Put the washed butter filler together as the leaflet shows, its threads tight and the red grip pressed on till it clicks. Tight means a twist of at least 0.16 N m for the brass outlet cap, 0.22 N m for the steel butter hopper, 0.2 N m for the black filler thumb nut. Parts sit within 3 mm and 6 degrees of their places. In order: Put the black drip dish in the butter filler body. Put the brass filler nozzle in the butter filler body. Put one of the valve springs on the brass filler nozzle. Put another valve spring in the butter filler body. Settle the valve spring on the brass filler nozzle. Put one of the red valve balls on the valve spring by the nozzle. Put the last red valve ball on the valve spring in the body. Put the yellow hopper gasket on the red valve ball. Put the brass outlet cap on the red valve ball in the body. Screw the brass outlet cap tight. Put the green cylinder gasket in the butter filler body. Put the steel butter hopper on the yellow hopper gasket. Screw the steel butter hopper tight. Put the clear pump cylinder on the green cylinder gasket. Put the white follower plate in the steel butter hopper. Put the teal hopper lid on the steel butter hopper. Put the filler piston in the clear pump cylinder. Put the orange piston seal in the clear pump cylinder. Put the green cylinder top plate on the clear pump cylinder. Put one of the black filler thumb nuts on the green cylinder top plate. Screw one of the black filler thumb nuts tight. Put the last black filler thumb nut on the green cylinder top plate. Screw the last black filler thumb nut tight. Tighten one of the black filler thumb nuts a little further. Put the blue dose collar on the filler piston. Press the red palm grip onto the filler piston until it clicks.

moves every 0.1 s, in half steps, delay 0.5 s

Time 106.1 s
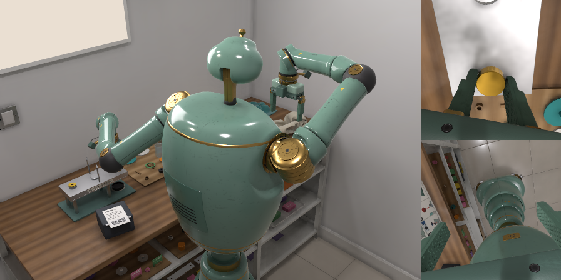C529 R563675601500600500568500427110e604619541 L386754642499600499472500596033e406703573

L501500497500612500500e509514504
L501500497500614500500
L501500497500614500500e509514504
L501500497500614500500
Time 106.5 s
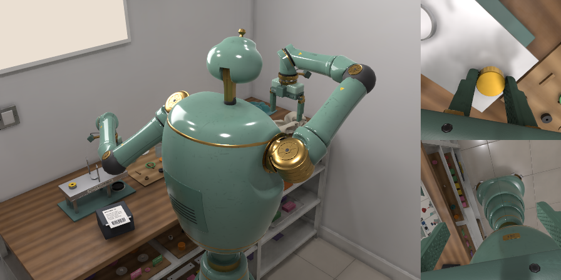C529 R563675601500600500568500427110e604619541 L386755642499600500552501585033e408706573

L499500498500614500500e510512506
L499500498500614500500
L499500498501614502500e509512504
L499500498501612502500e509514504
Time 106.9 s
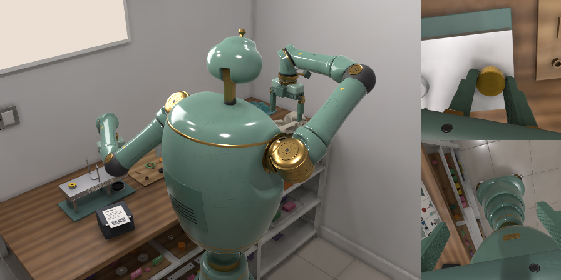C529 R563675601500600500568500427110e604619541 L386755642499600500598501518033e410709574

L499500498501612502500
L499500498501614502500e512514505
L499500498501614502500
L499500498501614502500e512514505
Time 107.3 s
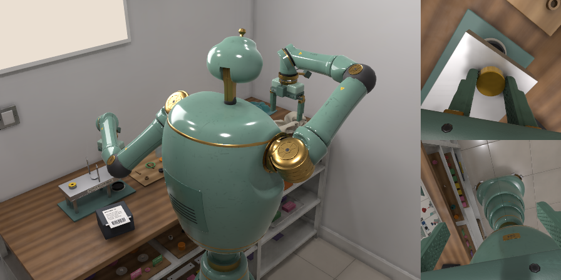C529 R563675601500600500568500427110e604619541 L386755642500600500585500448033e411710575

L499500498501614502500
L499500498502614499500e512514505
L499500498502596499500
L499500498500552500500
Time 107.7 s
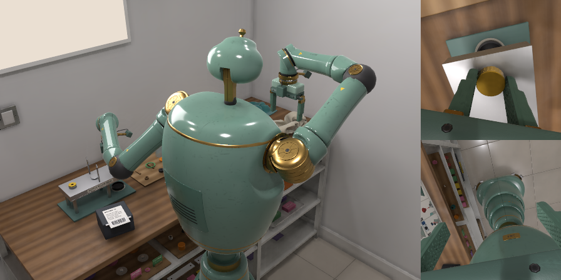C529 R563675601500600500568500427110e604619541 L386755642500600499508499400033e413713577

L499500498500516500500
hold
hold
L499500498500500500510
